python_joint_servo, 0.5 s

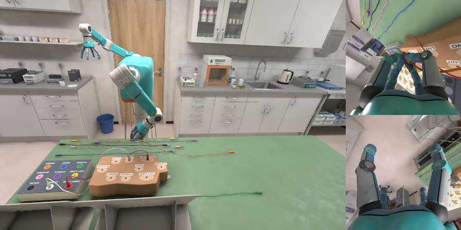R joints 104 45 -53 91 113 -115 -13, 398 -125 1396, -1 0 -100, 0 100 0, 126, tips 0 -73 123, 72 0 123, 0 72 123, -72 0 123. L joints -3 111 -125 124 83 77 -12, -8 534 1031, 68 3 -73, -72 -10 -68, 2, tips 0 13 120, 6 0 123, 0 -2 122, -14 0 121. Torso joints 617. Base. Camera -155 1350 1625, -10 -88 -47, -99 9 5
right.servo_j([1.815, 0.782, -0.929, 1.585, 1.970, -2.012, -0.227])
right.gripper.move(0.126)
right.move_thumb(0.000, -0.073, 0.123)
right.move_index(0.072, 0.000, 0.123)
right.move_middle(0.000, 0.072, 0.123)
right.move_ring(-0.072, 0.000, 0.123)
left.servo_j([-0.049, 1.934, -2.180, 2.163, 1.451, 1.336, -0.205])
left.gripper.move(0.002)
left.move_thumb(0.000, 0.013, 0.120)
left.move_index(0.006, 0.000, 0.123)
left.move_middle(0.000, -0.002, 0.122)
left.move_ring(-0.014, 0.000, 0.121)
torso.move(0.617)
base.move(0.000, 0.000, 0.000)

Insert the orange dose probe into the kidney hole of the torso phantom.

left.servo_j([-0.026, 2.209, -2.039, 2.169, 1.569, 1.055, -0.656])
left.gripper.move(0.000)
left.move_thumb(0.000, -0.005, 0.108)
left.move_index(-0.027, 0.000, 0.092)
left.move_middle(0.000, 0.030, 0.091)
left.move_ring(0.016, 0.000, 0.098)
